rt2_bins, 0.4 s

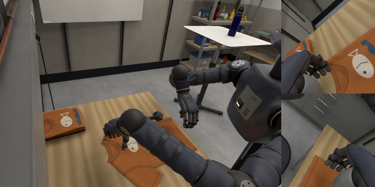R 366 18 108, 0 0 -100, -46 89 0, 50, tips 15 14 124, 21 79 125, 4 80 125, -12 80 121, -28 82 109. L 656 170 109, 0 0 -100, -47 88 0, 50, tips 15 -14 124, 21 -80 125, 4 -79 125, -13 -79 122, -27 -82 109. Base. Camera 628 625 637, -5 -83 -55, -99 -1 11

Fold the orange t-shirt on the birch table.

0 121 141 127 128 128 128 122 128 128 128 128 128 128 128 128 128 128 128 128 128 128 128 121 141 127 128 128 128 122 128 128 128 128 128 128 128 128 128 128 128 128 128 128 128 128 128 128
